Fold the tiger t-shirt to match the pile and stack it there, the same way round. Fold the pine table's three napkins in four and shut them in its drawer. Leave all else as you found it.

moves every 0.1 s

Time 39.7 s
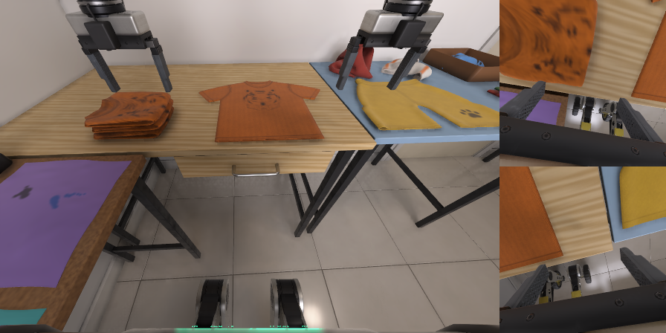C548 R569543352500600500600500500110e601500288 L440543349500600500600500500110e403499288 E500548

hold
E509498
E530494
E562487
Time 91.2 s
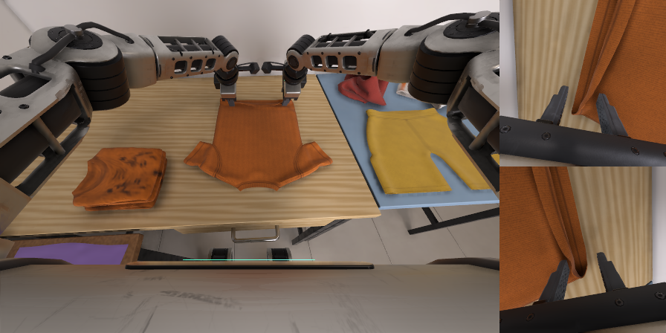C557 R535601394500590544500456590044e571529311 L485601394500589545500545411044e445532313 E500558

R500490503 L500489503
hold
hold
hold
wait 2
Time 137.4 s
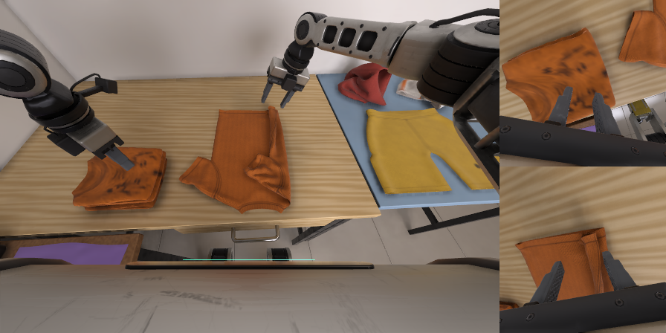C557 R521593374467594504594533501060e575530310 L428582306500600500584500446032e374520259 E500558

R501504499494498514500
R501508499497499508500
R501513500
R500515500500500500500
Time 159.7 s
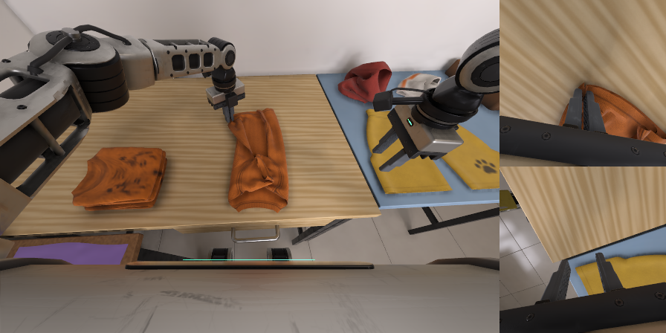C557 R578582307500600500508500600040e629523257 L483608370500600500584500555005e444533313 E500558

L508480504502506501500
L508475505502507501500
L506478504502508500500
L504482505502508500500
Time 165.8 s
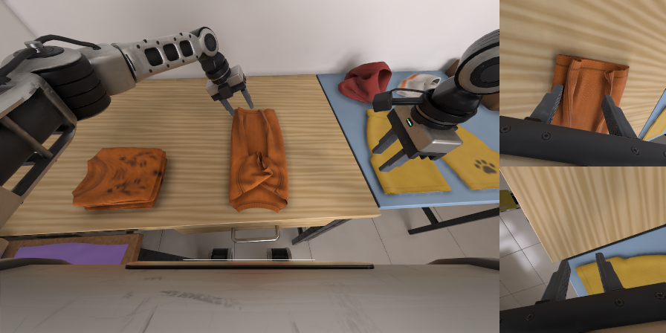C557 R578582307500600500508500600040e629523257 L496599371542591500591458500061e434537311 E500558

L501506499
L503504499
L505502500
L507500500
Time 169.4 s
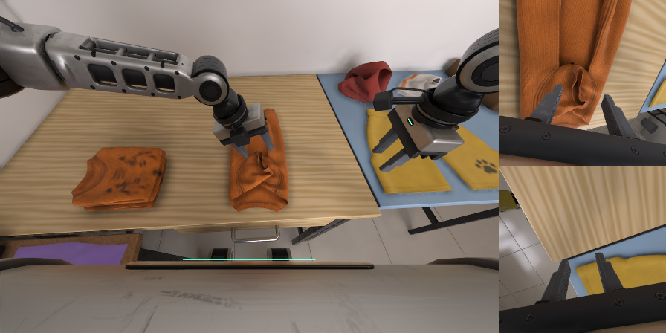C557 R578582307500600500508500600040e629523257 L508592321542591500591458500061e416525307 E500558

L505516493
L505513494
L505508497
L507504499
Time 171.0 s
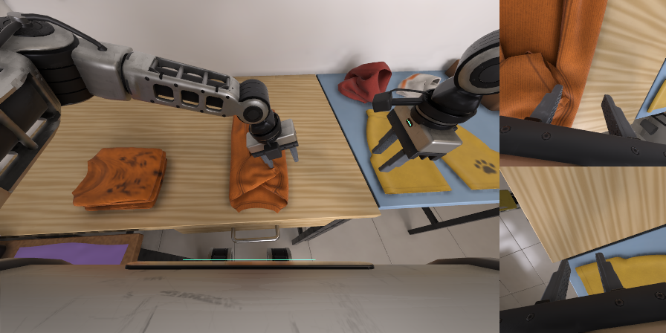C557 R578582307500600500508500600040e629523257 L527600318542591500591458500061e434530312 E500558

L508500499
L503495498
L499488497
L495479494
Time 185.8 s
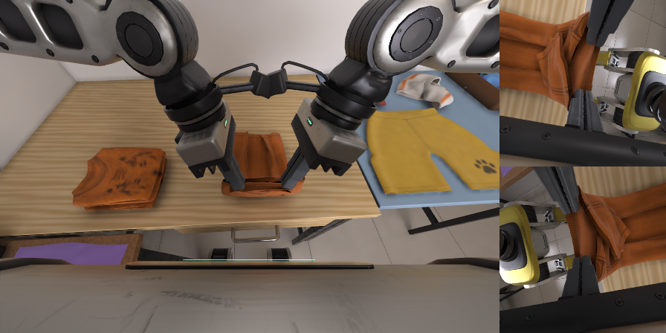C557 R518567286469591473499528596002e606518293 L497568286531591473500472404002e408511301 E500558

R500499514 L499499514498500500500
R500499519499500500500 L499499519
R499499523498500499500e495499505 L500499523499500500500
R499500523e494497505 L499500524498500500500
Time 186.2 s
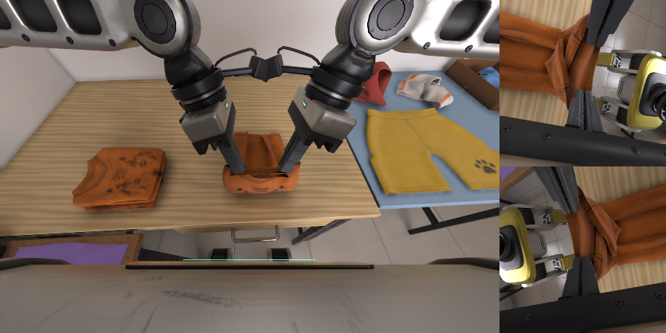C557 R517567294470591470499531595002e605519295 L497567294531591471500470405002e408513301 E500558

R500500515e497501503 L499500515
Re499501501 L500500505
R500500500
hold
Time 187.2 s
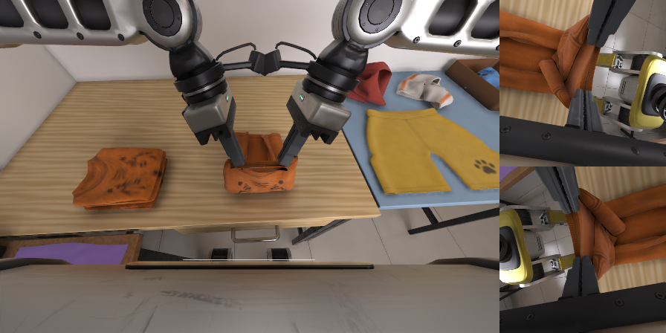C557 R517567297470591470499531595002e604519295 L497567297531590471500469405002e409514302 E500558

R501501518 L500501518498500500500
R501502522497501500500 L500502521497500500500
R500502520497501500500 L501502520498499500500e505501503
R500504518498500500500 L500504519498499501500
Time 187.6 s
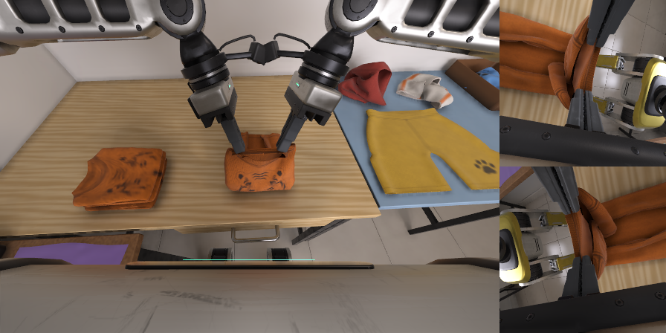C557 R517568306469589467499535594002e602520297 L497568306531589468501466406002e410516303 E500558

R500507518498500500500 L500506518497500501500
R501510518497500500500 L500510518497500500500
R501512517497500500500 L500513517497500500500
R500514517497500500500e493505505 L500515516497500500500
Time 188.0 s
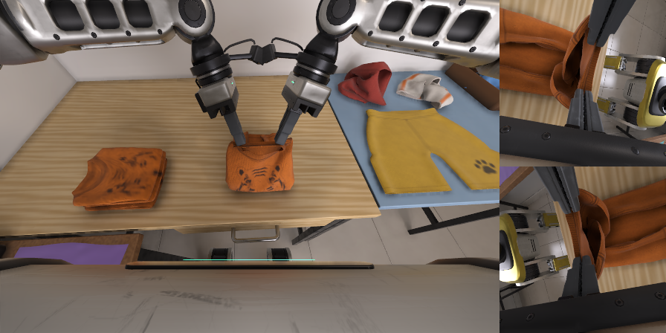C557 R518572314469588463499539592002e599523300 L497573314531588463500461408002e414519305 E500558

R500517516497500500500 L500516516497500500500
R500518516497500499500 L500518516497500500500
R501518516497500499500 L501518516497500500500
R501518515497500500500 L500518515497500500500e511509505
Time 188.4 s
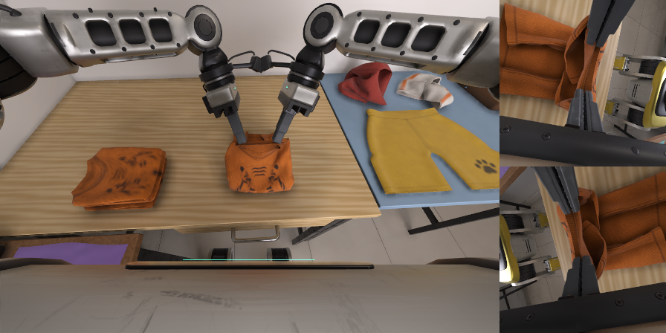C557 R518580321470586458499543590002e594527303 L497580321531586459500457410002e418525307 E500558

R500518514497500500500 L500518515498500500500
R500516514497501500500 L500517515498500500500
R500515515497501500500 L500515514497499500500
R500513515498500500500 L500513514
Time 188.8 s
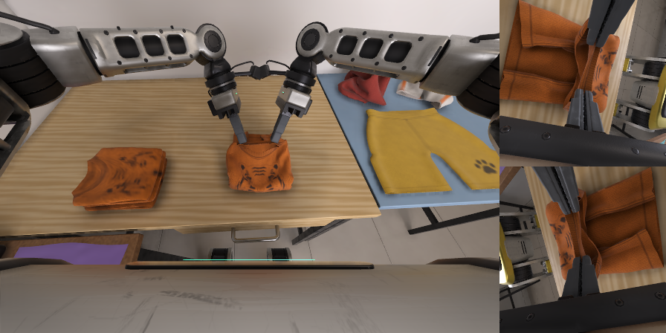C557 R518587327469584455499548588002e590531305 L497588327531584455500453412002e422529309 E500558

R500512514 L500512514498500501500
R500511513499500500500 L500511514
R501511513498500500500 L500511513498500500500
R500511513498500500500 L500511513498500500500
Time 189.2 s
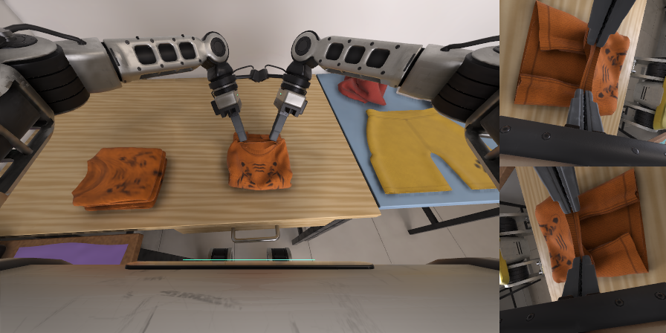C557 R518592333469582452499550587002e584535307 L497593333531582453500450413002e428533310 E500558

R500511513498500499500 L500511513498500500500
R500511513498500499500 L500511513
R500510513498500500500 L500510513499500500500
R500509512 L500509512498500500500
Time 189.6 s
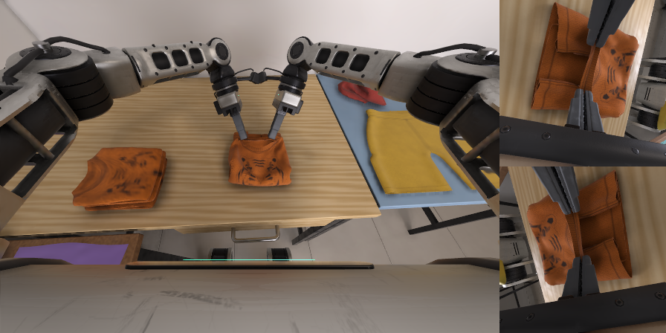C557 R518597339469581450499552585002e577538309 L497597339531581451500448415002e435537311 E500558

R500509512498500500500 L500509512498500500500
R500509512 L500509512498500500500
R500508510498500500500 L500509511
R501505506 L500505506499500501500
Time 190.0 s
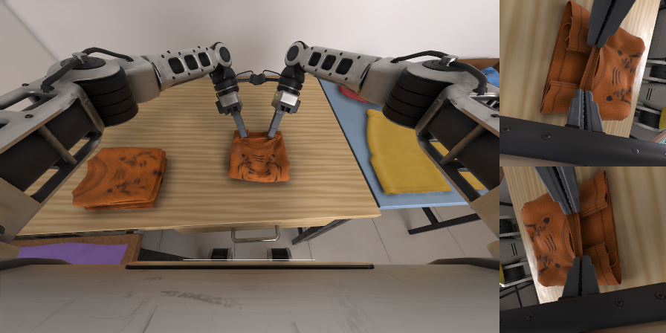C557 R518600343469579448499555584002e569541310 L498601343531580449500446416002e443540311 E500558

L500501502
hold
hold
hold
R500500503501500499500 L500500503502500500500
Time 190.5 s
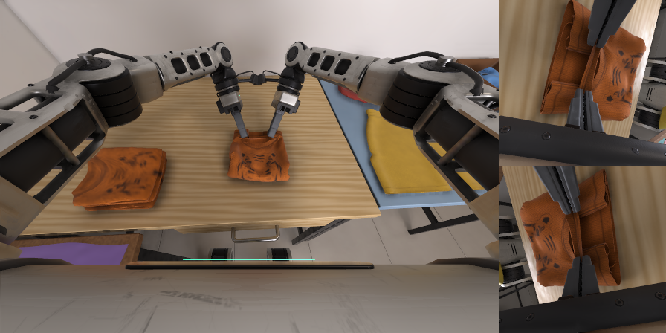C557 R518600344469580448499555584002e568541310 L498601344531580448500446416002e445540312 E500558

R500500506503500499500 L500501505503500500500
R500500506503500500500 L499501505503500500500
R500501505503500500500 L500500505503500500500
R500501504503500500500 L500500505503500500500
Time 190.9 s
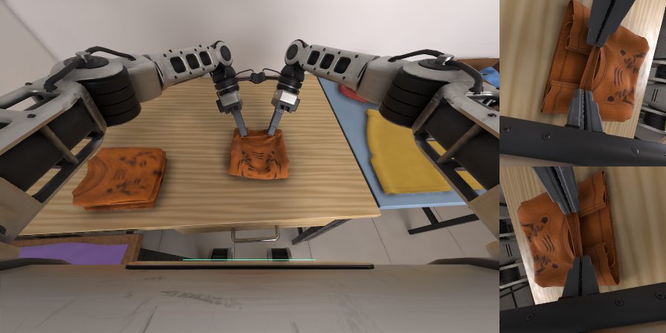C557 R518601346470582451499551586002e568540311 L498601346531582452500449414002e445540312 E500558

R500500504503500500510 L500500504503500500510
R500499504502500500509 L500500503502500500509
R500499502502500500510e501495502 L500499503501500500510
R500499502 L500498503501500500500
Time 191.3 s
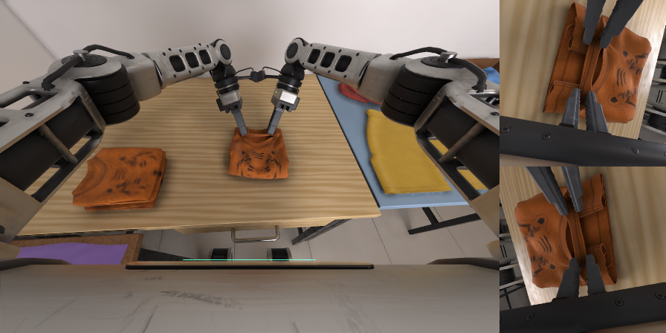C557 R518600347470584454499548588022e568539311 L498601347531584455500452412016e445539312 E500558

R500498503501500500503 L500497503502500500509e499494501
R499498504502500501500 L500498504503500500500
R500498506504500500504 L500499506504500500504
R501498508505500500500 L500499507504500500500
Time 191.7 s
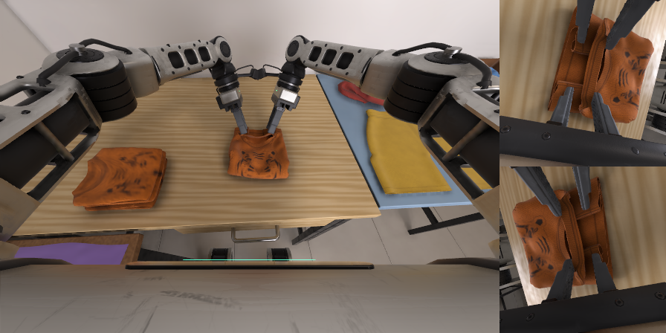C557 R518600349469585457499545589029e569538311 L497600349531585458500456410029e444538312 E500558

R500498508505500500503 L500498508504500500503
R499498507505500500500 L500498507505500500500
R500497505505500500500 L501497505505500500500
R500494504505500500500 L500494504505500500500
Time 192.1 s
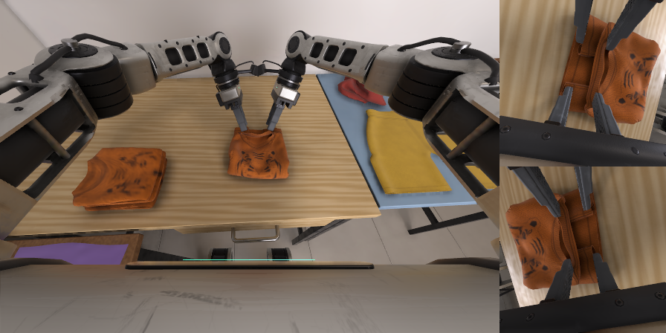C557 R518599352470588464499538593032e570537311 L498599352531588464500462407032e443536312 E500558

R500491502505500500505 L500491502505500500505
R500486500505500500500 L499486501505500500500
R501482500505500500503 L500482500505500500503
R500479500505500500500 L500479499505500500500
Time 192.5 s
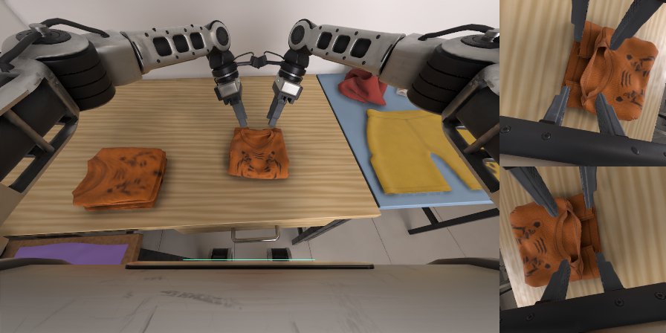C557 R518593353470591471499530595040e575533310 L498593353531591471500470405040e437532312 E500558

R500479499505500500500 L500478499505500500500e486482498
R500486499 L500486499
R500495499 L500495499501500500500
R500500500
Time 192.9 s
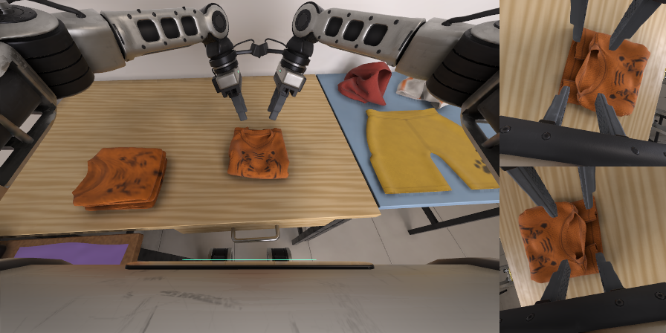C557 R518587352470592475499526597040e579529309 L498587352531592476500474403040e434527312 E500558

hold
hold
R509499499503500500500 L491500499502500499500
R518497497506500499503e524491492 L482499497505500498503
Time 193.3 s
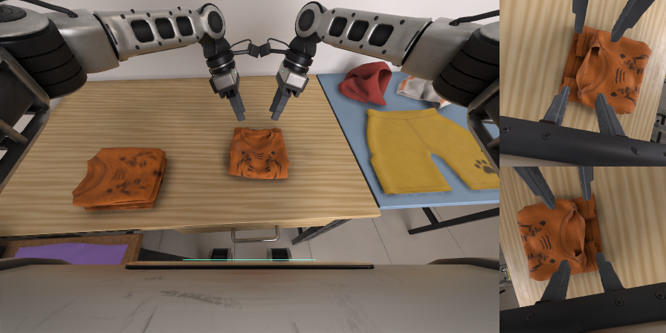C557 R521587352470593478499523597040e580529309 L495587352532592478500477403040e431527311 E500558

R521496495508500498500 L479498494507500498500
R520496494507499498500 L480499493507500498500
R521497494507499498500 L482500493506500498500
R521497493507500499500 L485500493506500498500
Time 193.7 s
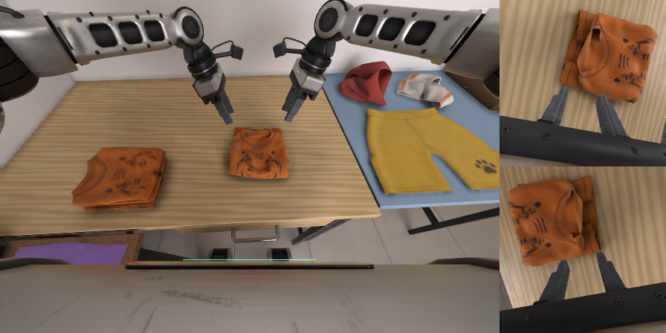C557 R530585349473596488499512599043e592525304 L487587349535593487500487401043e417525307 E500558

R521497491507500499500 L488499492506500498500
R520498491506499498500 L490500491506500498500e479496489
R519498490504499498500 L494501490504500496500e482497490
R520497488502500498500 L496502489502500495500
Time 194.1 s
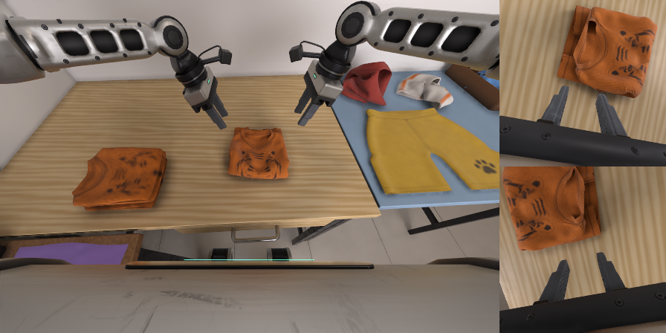C557 R538584345475597496498504600043e602524297 L483587345539592495499494400043e408525302 E500558

R520497487501500498500 L497504487502500494500
R519498485501500497500 L498506486502499494500
R519498483501500497500 L498508485501499494500
R519498482501500498500 L498509485501500494500
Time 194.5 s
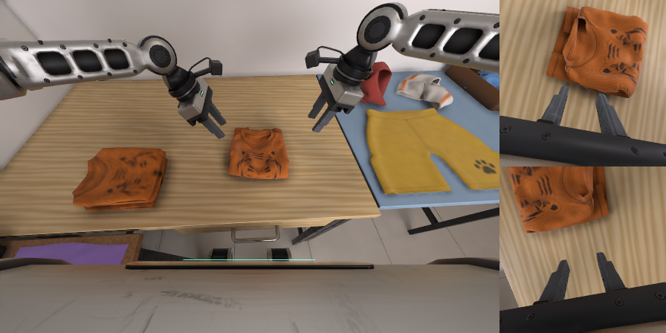C557 R547583338479598498499502600043e610523291 L482590339547588497500497400043e401527298 E500558

R519498482501500498500 L499511484501500494500
R519498480501500498500 L500512483502500494500
R518498479501500498500e516496479 L500514481502500494500
R517499480501500498500 L500513482501499494500
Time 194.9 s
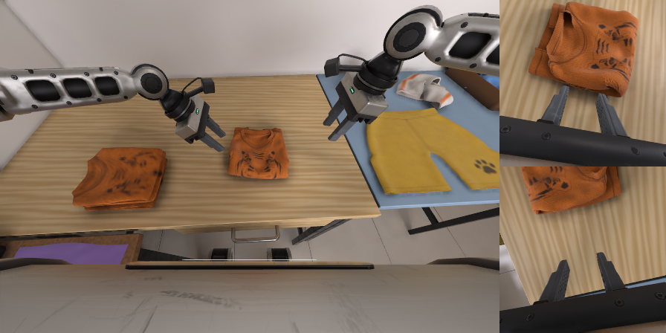C557 R555582330481598500499500600043e617522282 L482595331555583500500500400043e394532292 E500558

R510499487500500498500 L500508489501499496500
hold
hold
hold
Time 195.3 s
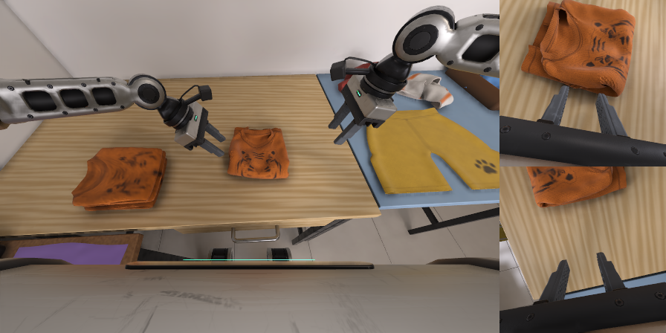C557 R557582327483599500499500600043e619522279 L482596329557582501501501400043e392533290 E500558

L500492497500501504503
L501483495500501509505e505481507
L503481493500501510500e507478509
L505484492500501510500
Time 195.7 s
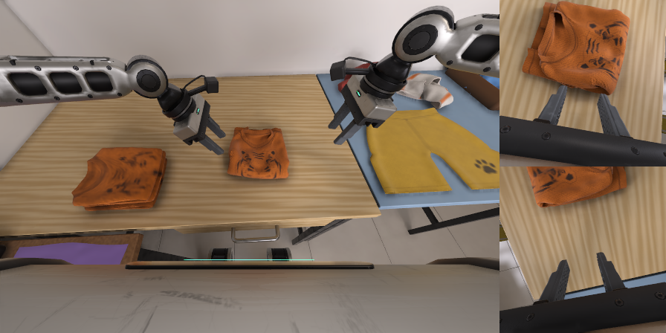C557 R557582327483598500499500600043e619522279 L483590327547588500499501400048e394527292 E500558

R500500500 L506489492500500510500
L508493492500500510503
L512498490500501511500
L517501489500502512500
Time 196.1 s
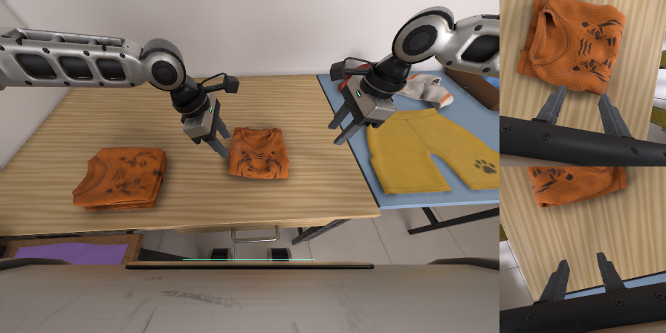C557 R557582327483599500499500600043e619522279 L487588323532595500498501400051e401521298 E500558

L524502487500501512500
L530502487500501511503
L531503487500501511500
L530502488500501511500e549489517
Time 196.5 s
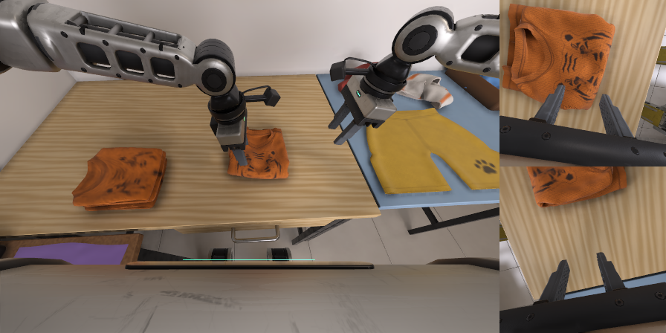C557 R557582327483599500499500600043e619522279 L500589317515599500497500400054e419518307 E500558

L524503490500501511500
L518504492501501511500
L511505494500501507500
L507507496500501503503
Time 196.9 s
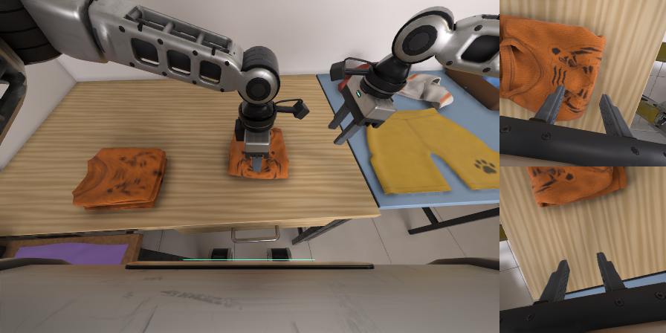C557 R557582327483599500499500600043e619522279 L507591314502600500495500400054e436515311 E500558

L504511498500500501500
L503515498500500501500
L502517499500500502500
L501517499
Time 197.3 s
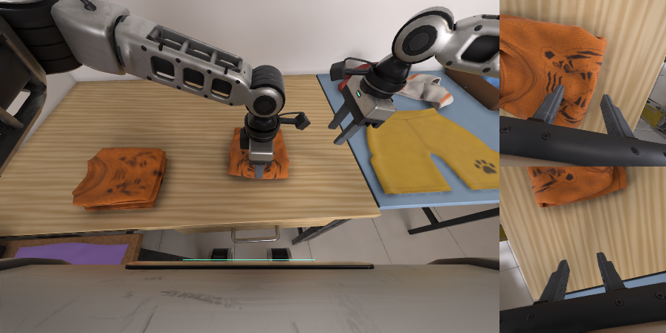C557 R557582327483599500499500600043e619522279 L508597313500600500495500400057e439518312 E500558

L501510499
L500503500
hold
hold
L500505500
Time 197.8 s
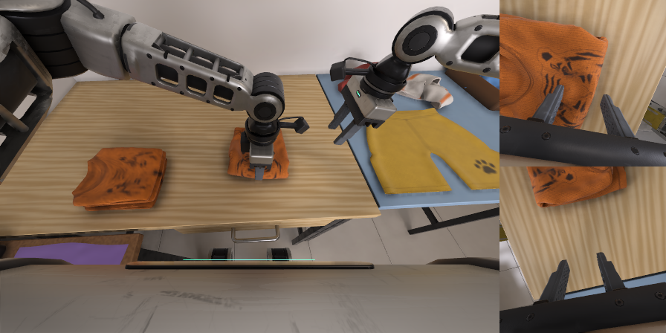C557 R557582327483598500499500600043e619522279 L508599313500600500495500400057e440520312 E500558

L500510501
L499512501
L499510501
L500508500
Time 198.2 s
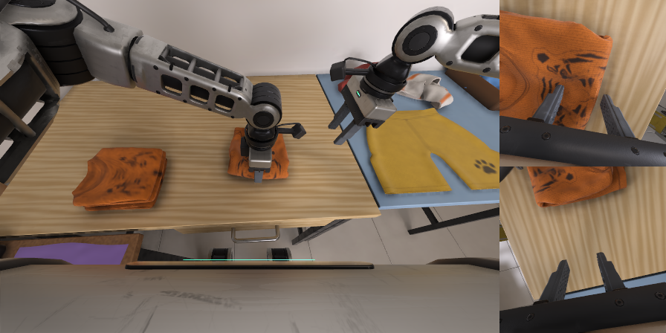C557 R557582327483599500499500600043e619522279 L508604314500600500495500400057e440522312 E500558

L500508500
L500507501e502499500
L500505501e502498500
L500503500e501501500
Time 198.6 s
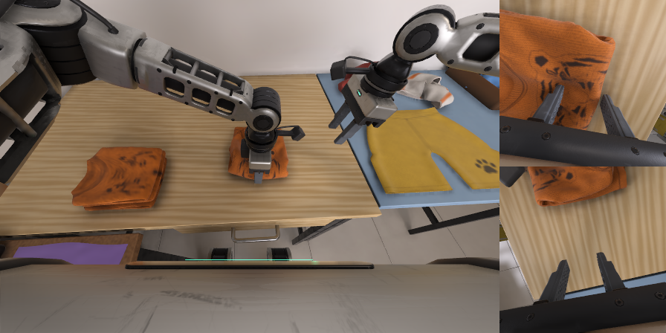C557 R557581327483599500499500600043e619522279 L508606314500600501495501400057e441522313 E500558

R500500500
hold
L500502500
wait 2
L500502500499500500495
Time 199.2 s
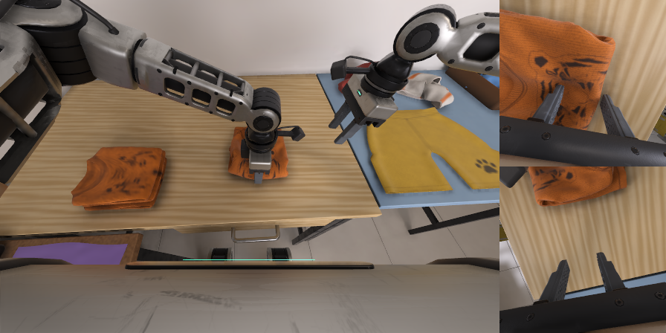C557 R557581327483599500499500600043e619521279 L508606314500600501495501400055e441522313 E500558

hold
L500502500499500500494
hold
L500502500499500500496
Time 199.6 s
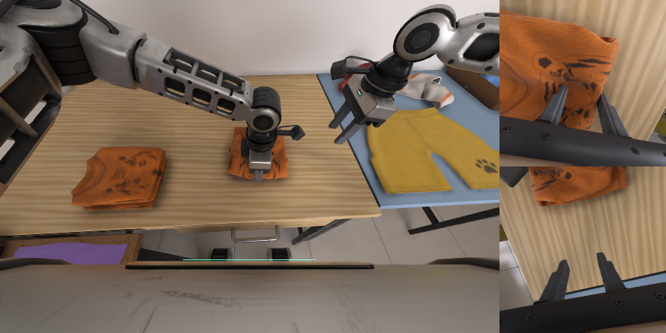C557 R557581327483599500499500600043e619521279 L508606315500600501495501400042e441522313 E500558

hold
L500502500499500500495
L500502501
L500502501500500500496
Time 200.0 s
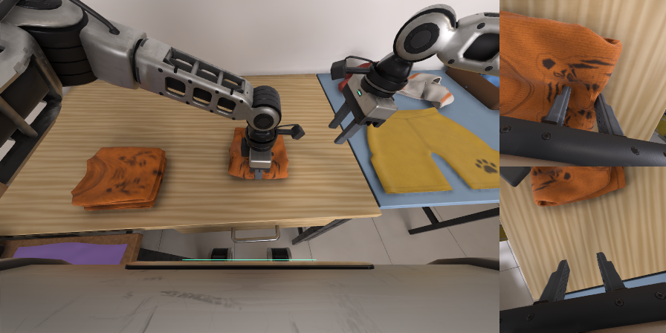C557 R557581327483599500499500600043e619521279 L508606315500600501495501400033e441523313 E500558

L500503502
L500503501499500500495
L500502502
L500502502499500500495
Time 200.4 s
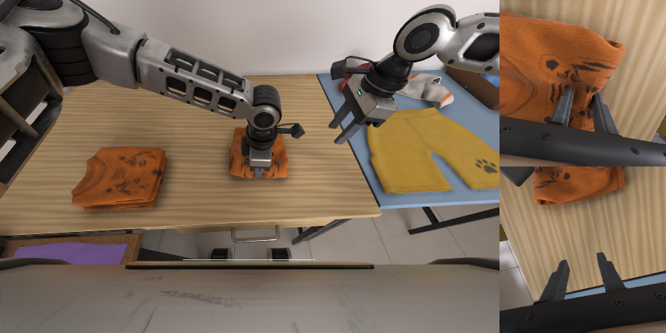C557 R557581327483599500499500600043e619521279 L508606316500600501495501400024e442523313 E500558

L500502502
L500503502500500500496
L499503502
L499503502499500500495
